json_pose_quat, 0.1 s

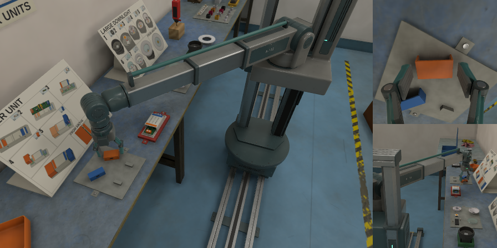R 765 -541 37, 0 0 -100, -51 86 0, 67. Base. Camera 1201 -77 780, -65 -24 -72, -34 94 0
{"arm": {"position": [0.765, -0.541, 0.037], "rotation": [0.001, 0.263, -0.965, 0.002], "gripper": 0.067}, "base": [0.000, 0.000, 0.000]}

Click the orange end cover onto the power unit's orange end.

{"arm": {"position": [0.765, -0.541, 0.028]}}
